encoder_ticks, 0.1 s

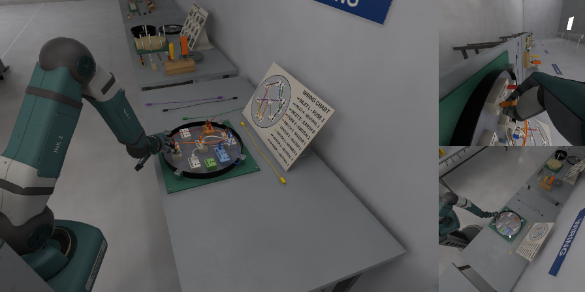R joints 20 38 126 -42 -54, 574 -207 70, 29 -62 -72, 94 34 9, 0, tips 14 36 124, 18 57 126, 6 45 63. Torso joints 625. Base. Camera -225 -399 766, 76 1 -65, 2 -100 0
2276,2483,3479,1568,1438,0,14,36,124,18,57,126,6,45,63,625,0,0,2048

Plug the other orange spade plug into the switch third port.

2280,2503,3484,1524,1467,0,20,58,115,20,33,115,6,45,63,625,0,0,2048
